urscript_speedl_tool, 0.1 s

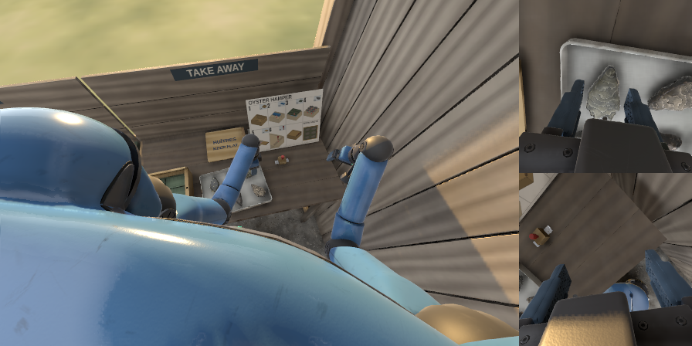R 334 603 363, 5 93 37, 93 9 -36, 94. L -37 817 454, 0 100 0, 27 0 -96, 52. Base. Camera 878, 0 89 46, 100 0 0

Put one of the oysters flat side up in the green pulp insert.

speedl(in_tool([0.000, 0.000, 0.000, 0.00, 0.00, 0.00]), a=5) # right
rq_move(0) # right
speedl(in_tool([-0.002, 0.008, 0.037, 0.00, 0.00, -0.03]), a=5) # left
rq_move(115) # left
set_base([0.000, 0.000, 0.00])
